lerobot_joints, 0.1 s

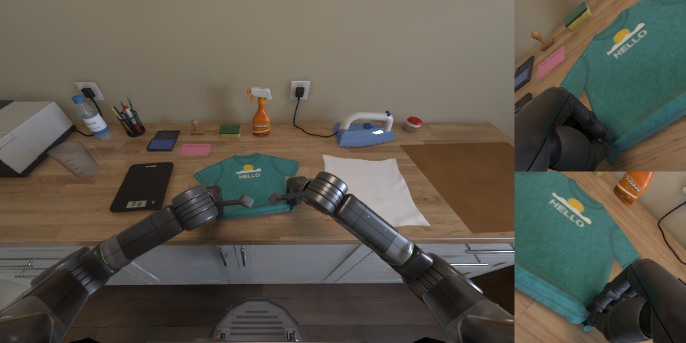R joints 29 31 -44 125 19 -93 46, 408 -112 954, 0 0 -100, 99 14 0, 0, tips 15 40 125, 22 53 126, 3 49 125, -12 47 122, -28 49 109. L joints 32 32 -53 130 13 -105 67, 374 118 956, -1 0 -100, -99 -13 1, 0, tips 16 -39 124, 22 -52 126, 3 -46 125, -12 -47 122, -28 -49 109. Torso joints 388. Base. Head 0 48. Camera 70 0 1479, 67 0 -74, 0 -100 0
{"right_j1.pos": 29.1, "right_j2.pos": 30.7, "right_j3.pos": -44.4, "right_j4.pos": 124.6, "right_j5.pos": 18.6, "right_j6.pos": -92.6, "right_j7.pos": 45.9, "right_grip.pos": 0, "right_thumb_x.pos": 15.4, "right_thumb_y.pos": 40.3, "right_thumb_z.pos": 124.6, "right_index_x.pos": 21.7, "right_index_y.pos": 52.7, "right_index_z.pos": 126.4, "right_middle_x.pos": 2.9, "right_middle_y.pos": 48.6, "right_middle_z.pos": 125.1, "right_ring_x.pos": -12.5, "right_ring_y.pos": 47.3, "right_ring_z.pos": 122.0, "right_little_x.pos": -27.7, "right_little_y.pos": 49.2, "right_little_z.pos": 109.3, "left_j1.pos": 32.1, "left_j2.pos": 31.7, "left_j3.pos": -53.3, "left_j4.pos": 130.2, "left_j5.pos": 12.9, "left_j6.pos": -104.9, "left_j7.pos": 66.7, "left_grip.pos": 0, "left_thumb_x.pos": 15.6, "left_thumb_y.pos": -38.5, "left_thumb_z.pos": 124.5, "left_index_x.pos": 22.2, "left_index_y.pos": -51.6, "left_index_z.pos": 126.1, "left_middle_x.pos": 3.2, "left_middle_y.pos": -46.3, "left_middle_z.pos": 124.6, "left_ring_x.pos": -12.5, "left_ring_y.pos": -47.1, "left_ring_z.pos": 121.9, "left_little_x.pos": -28.0, "left_little_y.pos": -49.1, "left_little_z.pos": 109.3, "t1.pos": 388.2, "forward.pos": 0.0, "left.pos": 0.0, "turn_left.pos": 0.0, "pan.pos": -0.1, "tilt.pos": 47.9}

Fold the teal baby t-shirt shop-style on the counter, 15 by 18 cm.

{"right_j1.pos": 32.1, "right_j2.pos": 29.1, "right_j3.pos": -43.0, "right_j4.pos": 125.9, "right_j5.pos": 20.2, "right_j6.pos": -97.9, "right_j7.pos": 46.7, "right_grip.pos": 0, "right_thumb_x.pos": 22.7, "right_thumb_y.pos": 90.0, "right_thumb_z.pos": 89.9, "right_index_x.pos": 17.7, "right_index_y.pos": 20.2, "right_index_z.pos": 107.9, "right_middle_x.pos": 5.7, "right_middle_y.pos": 34.9, "right_middle_z.pos": 116.9, "right_ring_x.pos": -12.5, "right_ring_y.pos": 47.2, "right_ring_z.pos": 122.0, "right_little_x.pos": -27.5, "right_little_y.pos": 49.7, "right_little_z.pos": 109.3, "left_j1.pos": 35.4, "left_j2.pos": 31.4, "left_j3.pos": -50.6, "left_j4.pos": 130.8, "left_j5.pos": 17.5, "left_j6.pos": -106.4, "left_j7.pos": 63.5, "left_grip.pos": 0, "left_thumb_x.pos": 23.2, "left_thumb_y.pos": -88.7, "left_thumb_z.pos": 90.4, "left_index_x.pos": 17.2, "left_index_y.pos": -20.5, "left_index_z.pos": 108.7, "left_middle_x.pos": 6.1, "left_middle_y.pos": -33.1, "left_middle_z.pos": 116.4, "left_ring_x.pos": -12.5, "left_ring_y.pos": -47.1, "left_ring_z.pos": 121.9, "left_little_x.pos": -27.5, "left_little_y.pos": -49.6, "left_little_z.pos": 109.3, "t1.pos": 388.2, "forward.pos": 0.0, "left.pos": -0.1, "turn_left.pos": 0.0, "pan.pos": -0.3, "tilt.pos": 47.8}
